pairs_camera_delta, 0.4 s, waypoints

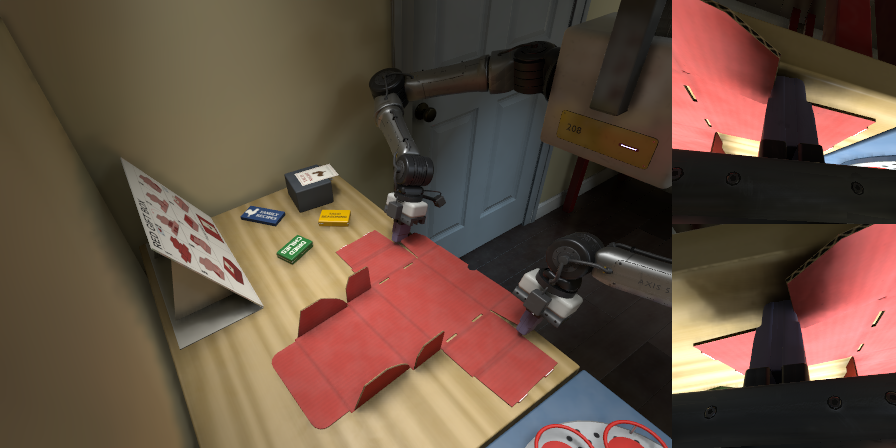R 163 31 1028, -13 92 38, 56 38 -73, 0. L 372 197 782, -24 83 51, 58 54 -61, 0. Base. Camera 694, -10 -78 -62

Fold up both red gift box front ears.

R: position x=+10 y=-16 z=-36 rotation rx=-10.8 ry=+5.8 rz=-5.4 grip=+1 | L: position x=-16 y=-37 z=-6 rotation rx=+10.4 ry=-5.6 rz=+5.2 grip=+1 | base forward=+0 left=+0 turn_left=+0.0
